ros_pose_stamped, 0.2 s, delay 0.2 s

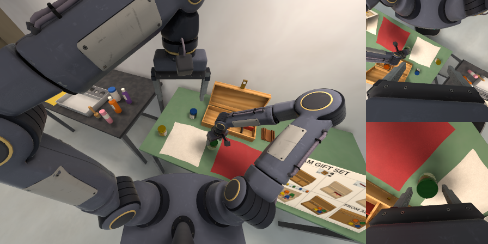R 387 -198 80, 0 0 -100, -38 93 0, 78. L 310 4 540, 0 0 -100, 0 100 0, 110. Base. Head 0 55. Camera 45 -1 788, 57 0 -82, 0 -100 0
right_pose: {position: {x: 0.3874, y: -0.1982, z: 0.0797}, orientation: {x: -0.193, y: 0.981, z: -0.001, w: 0.000}}
right_gripper: {position: 0.0777}
left_pose: {position: {x: 0.3097, y: 0.0042, z: 0.5396}, orientation: {x: 0.000, y: -1.000, z: 0.000, w: 0.000}}
left_gripper: {position: 0.1100}
base: {forward: 0.0000, left: 0.0000, turn_left: 0.000}
head: {pan: -0.002, tilt: 0.961}

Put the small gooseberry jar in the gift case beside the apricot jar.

right_pose: {position: {x: 0.3872, y: -0.1980, z: 0.0635}, orientation: {x: -0.193, y: 0.981, z: -0.001, w: 0.001}}
left_pose: {position: {x: 0.3093, y: 0.0043, z: 0.5397}, orientation: {x: 0.000, y: -1.000, z: 0.000, w: 0.000}}
